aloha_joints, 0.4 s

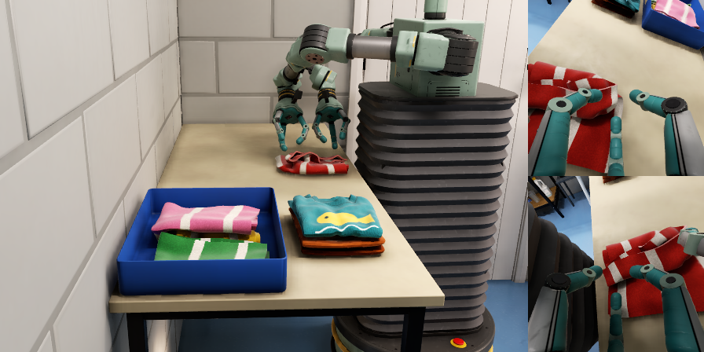R joints 85 46 -116 139 -134 32 -37, 303 -23 83, -1 74 -68, 69 -48 -54, 46, tips 0 -31 147, 27 16 146, -27 16 146. L joints 96 -20 -125 71 -130 135 79, 450 8 89, 6 75 -66, 70 44 57, 47, tips 0 31 147, 27 -16 147, -28 -16 147. Torso joints 324. Base. Camera 652 1603 506, -8 -95 -31, -100 8 1
[1.668, -0.348, -2.173, 1.232, -2.270, 2.358, 1.371, 0.33, 0.000, 0.031, 0.147, 0.027, -0.016, 0.147, -0.028, -0.016, 0.147, 1.492, 0.801, -2.026, 2.435, -2.346, 0.551, -0.638, 0.33, 0.000, -0.031, 0.147, 0.027, 0.016, 0.146, -0.027, 0.016, 0.146, 0.324, 0.000, 0.000, 0.000]

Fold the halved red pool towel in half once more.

[1.705, -0.270, -2.107, 1.328, -2.255, 2.327, 1.370, 0.33, 0.000, 0.032, 0.147, 0.027, -0.015, 0.147, -0.027, -0.016, 0.147, 1.601, 0.813, -2.048, 2.469, -2.241, 0.643, -0.626, 0.33, 0.000, -0.031, 0.147, 0.027, 0.015, 0.146, -0.027, 0.016, 0.146, 0.324, 0.000, 0.000, 0.000]
